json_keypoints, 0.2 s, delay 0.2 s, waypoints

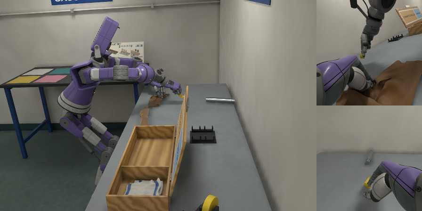R 677 -60 934, 17 48 -86, 95 -30 2, 5, tips 15 32 124, 15 61 125, 6 43 74, -10 40 66. L 552 11 878, 21 -38 -90, -85 39 -36, 0, tips 13 -42 125, 17 -53 126, 6 -45 63, -10 -43 56. Base. Camera 795 -2041 1628, -12 92 -37, 99 11 -6
{"right": {"points": [656.8, -117.0, 1037.6, 665.4, -55.7, 934.0, 689.3, -63.3, 934.5], "thumb": [14.9, 32.2, 124.1], "index": [15.4, 61.5, 125.1], "middle": [6.4, 43.1, 74.3], "ring": [-9.9, 40.3, 65.7]}, "left": {"points": [526.1, 56.5, 985.8, 543.2, 14.7, 874.2, 560.1, 6.9, 881.4], "thumb": [13.3, -41.6, 124.6], "index": [17.0, -52.6, 126.0], "middle": [6.3, -45.1, 62.6], "ring": [-9.8, -43.1, 55.6]}, "base": [0.0, 0.0, 0.000]}

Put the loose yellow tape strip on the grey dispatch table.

{"right": {"points": [656.2, -120.3, 1036.5, 666.3, -59.6, 932.9, 686.8, -66.1, 933.3], "thumb": [14.9, 36.2, 124.1], "index": [15.4, 57.5, 125.1], "ring": [-9.9, 40.2, 65.8]}, "left": {"points": [525.1, 56.6, 983.2, 543.3, 14.9, 871.7, 560.2, 7.2, 879.2], "thumb": [18.8, -75.3, 107.8], "index": [23.0, -18.4, 106.5], "middle": [6.3, -45.1, 62.5], "ring": [-9.8, -43.2, 55.6]}, "base": [-0.1, 0.6, 0.000]}
